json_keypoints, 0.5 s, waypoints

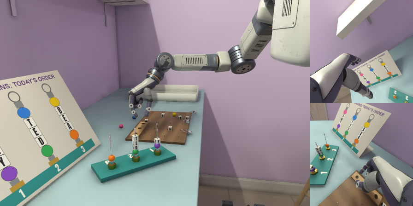R 514 -259 94, -13 32 -94, 93 37 0, 13, tips 15 27 124, 15 66 125, 6 43 74, -10 40 66, -21 39 59. L 625 -19 495, 0 0 -100, -100 0 0, 96, tips 15 12 123, 21 -106 124, 4 -106 125, -13 -107 122, -28 -104 102. Camera 281 565 364, 21 -94 -26, -98 -21 -2
{"right": {"points": [529.2, -297.7, 206.8, 498.7, -265.0, 94.2, 529.2, -252.8, 94.3], "thumb": [15.3, 27.1, 124.2], "index": [15.3, 66.4, 125.1], "middle": [6.1, 43.5, 73.8], "ring": [-9.6, 40.3, 65.7], "little": [-21.0, 38.9, 59.5]}, "left": {"points": [624.5, -18.8, 615.2, 566.5, -18.9, 495.2, 682.5, -18.9, 495.2], "thumb": [15.1, 12.0, 123.1], "index": [21.1, -105.7, 124.2], "middle": [4.0, -106.2, 125.3], "ring": [-12.5, -106.9, 121.5], "little": [-28.1, -104.4, 102.2]}}

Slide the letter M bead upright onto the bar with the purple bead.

{"right": {"points": [534.2, -431.5, 170.4, 512.5, -392.3, 57.8, 545.0, -388.0, 57.8], "thumb": [15.3, 26.5, 124.2], "index": [15.0, 66.5, 125.1], "middle": [6.0, 43.5, 73.9], "ring": [-9.7, 40.3, 65.4], "little": [-20.8, 38.9, 59.5]}, "left": {"points": [624.7, -18.9, 615.0, 566.7, -18.9, 495.0, 682.7, -18.9, 494.9]}}
